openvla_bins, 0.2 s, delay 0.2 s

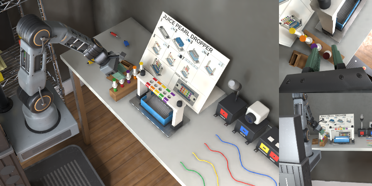R -83 -90 1777, 65 54 54, -12 77 -62, 32. Base. Camera 1471, 0 -62 -78

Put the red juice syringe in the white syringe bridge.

128 128 128 128 128 128 0 128 128 128
